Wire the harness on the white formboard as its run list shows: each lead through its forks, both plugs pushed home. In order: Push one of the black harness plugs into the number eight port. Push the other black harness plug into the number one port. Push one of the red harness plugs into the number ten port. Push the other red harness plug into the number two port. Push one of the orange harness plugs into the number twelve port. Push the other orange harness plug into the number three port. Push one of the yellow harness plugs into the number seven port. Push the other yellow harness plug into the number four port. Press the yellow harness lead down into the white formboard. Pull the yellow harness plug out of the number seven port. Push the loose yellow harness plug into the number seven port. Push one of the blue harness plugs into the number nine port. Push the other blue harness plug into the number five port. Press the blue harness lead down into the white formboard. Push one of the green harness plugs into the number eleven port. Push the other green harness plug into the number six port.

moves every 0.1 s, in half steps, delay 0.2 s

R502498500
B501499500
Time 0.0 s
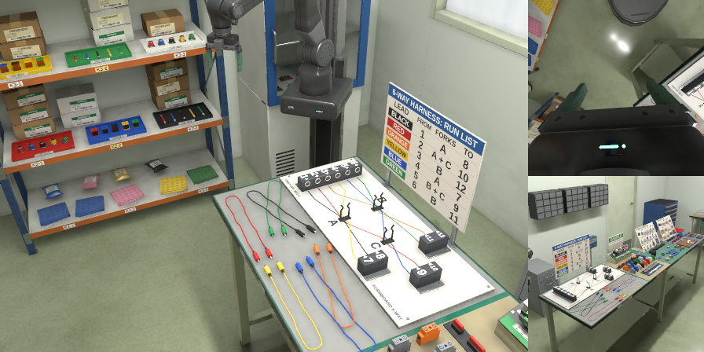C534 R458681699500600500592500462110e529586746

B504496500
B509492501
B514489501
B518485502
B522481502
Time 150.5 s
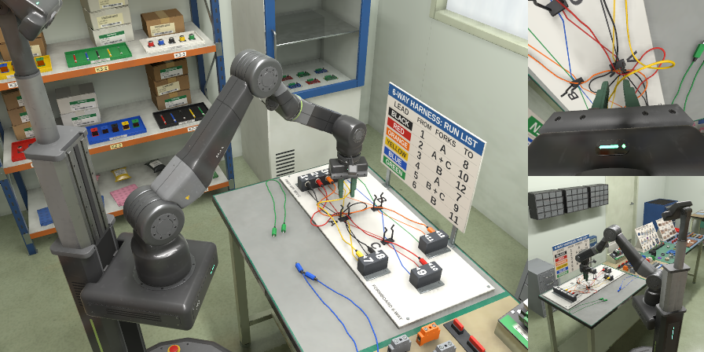C534 R558735566500600500401500490025e491618539

R513496375500478500500
R505502374500476500500
R497506377500478500500
R492512382500480500500
R494520401500484500500
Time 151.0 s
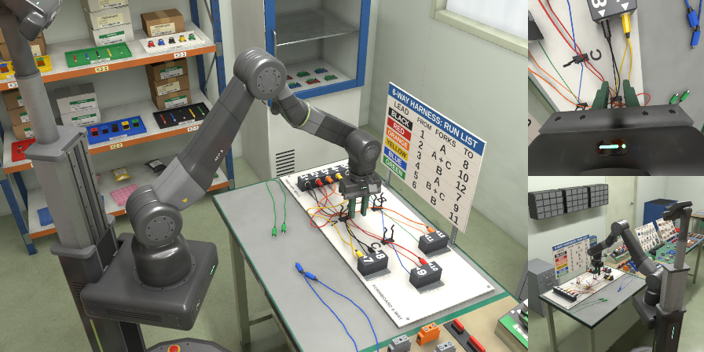C534 R561735534499600500405500470025e494613522

R495528423498488500500
R496528451498494500500
R499522474
R497512490
hold
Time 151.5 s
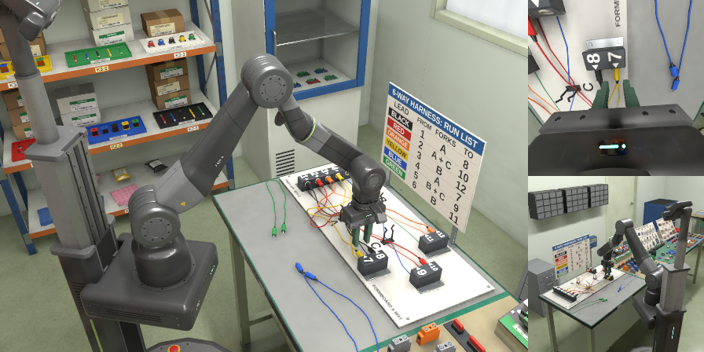C534 R561741516499600500408499461025e498614514

hold
hold
R498510498
R498522498
R498534500
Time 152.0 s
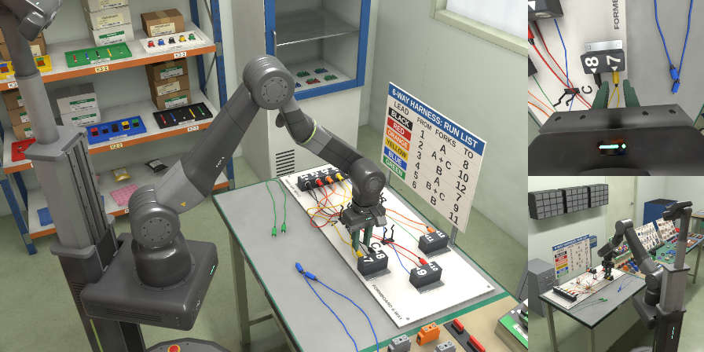C534 R560743515500600500408499461025e499615514

R498538500500500498500
R498532500
R498520500
R498510498
hold
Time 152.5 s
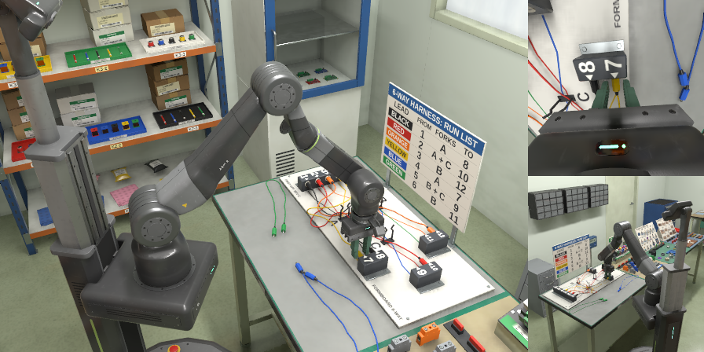C534 R560751516500600500408500462025e503619516

hold
R498498500500500500475
hold
hold
hold
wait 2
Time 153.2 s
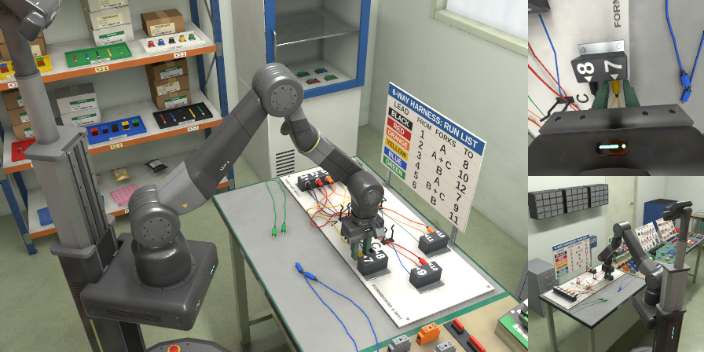C534 R561752515500600500408500461013e504620516

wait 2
R498498502
R495498505
R492498513
R487496523502500500500
R480490532502508500500
R474482531502520500500
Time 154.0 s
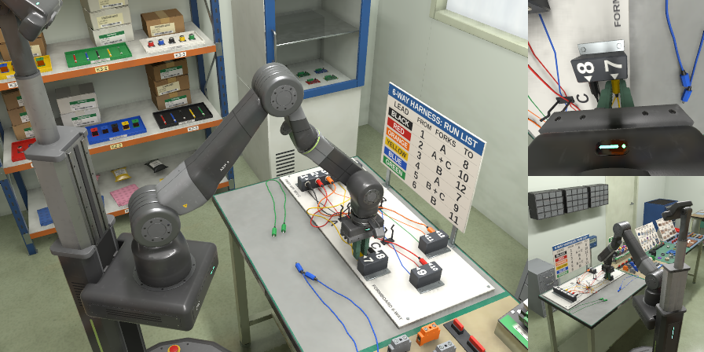C534 R560752517500600499408500462013e503619517

R467462524500544500500
R460442515500568500500
R454434511500584500500
R452440510500592500500
R457450509500598500500
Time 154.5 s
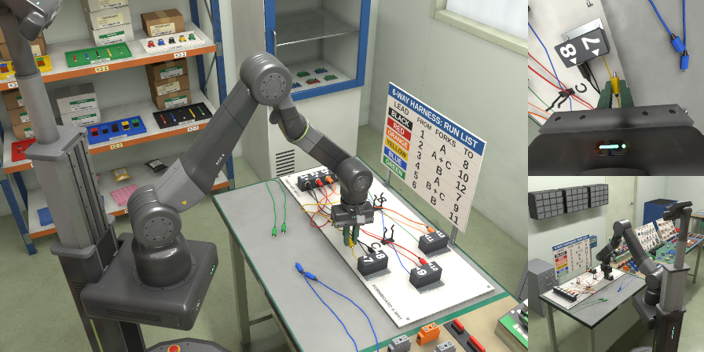C534 R552742524501600500400501500013e492610519

R459460507500602500500
R461466505502602500500
R461468507502602500500
R461468507500604500500
R461470507500604502500
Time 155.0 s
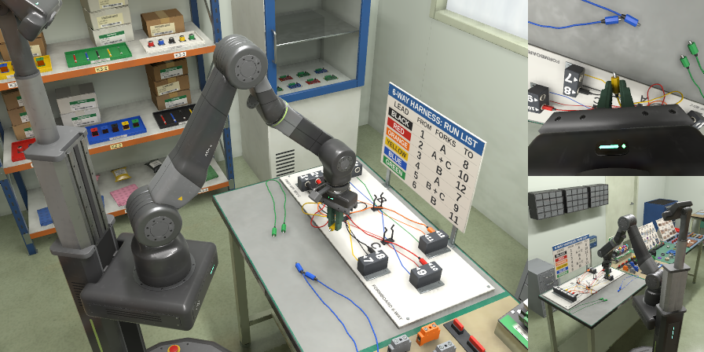C534 R541731526501600500440500580013e480601517

R469478506500602500500
R477488505500602500500
R483496506500604500500
R487502505502604500500
R489504505502602500500
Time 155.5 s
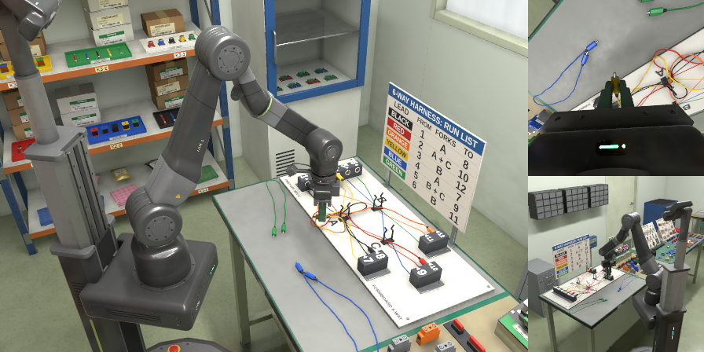C534 R533725528500600499531501595013e473597517

R489504505500602500500
R489506505500602500500
R491512505500602498500
R493524509500600498500
R495536511500596500500
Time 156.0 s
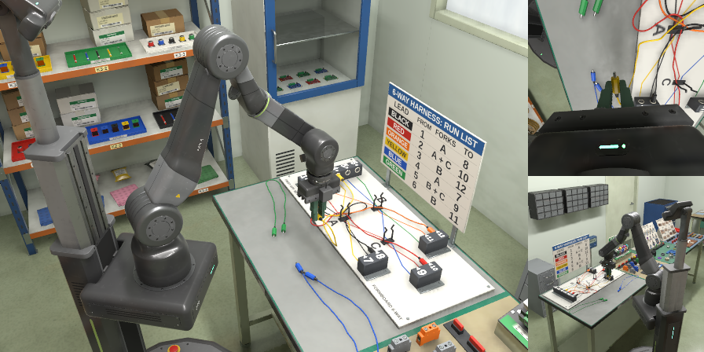C534 R531727530499600500596500529013e473597518

R496546514500594500500
R498550514500588500500
R499542512500568500500
R499528508500546498500
R500512502500524498500
